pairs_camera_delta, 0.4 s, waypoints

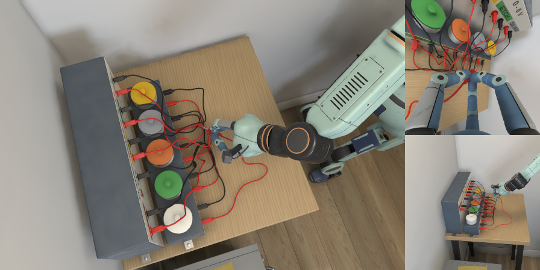R 33 -9 877, -67 -10 73, 8 -99 -6, 3, tips 0 -13 146, 2 1 141, -11 6 146. Camera 1026, -2 -33 -94

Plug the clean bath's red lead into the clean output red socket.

position x=-58 y=+68 z=-32 rotation rx=-1.0 ry=-8.8 rz=-23.9 grip=-3 thumb thumb_x=+0 thumb_y=+11 thumb_z=-6 index index_x=-3 index_y=-2 index_z=-2 middle middle_x=+12 middle_y=-12 middle_z=-8
